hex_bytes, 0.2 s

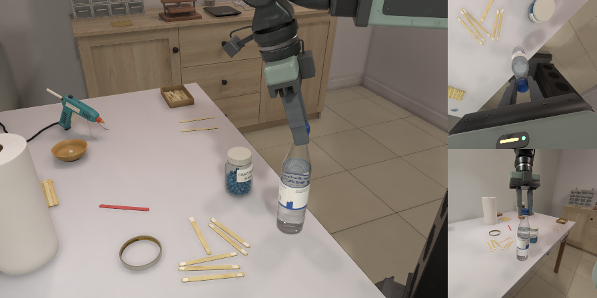R 135 324 570, 31 95 -7, 23 -1 97, 27. Camera 548, 0 53 85, 100 0 0

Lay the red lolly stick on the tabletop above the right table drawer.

800800800800800800CA9
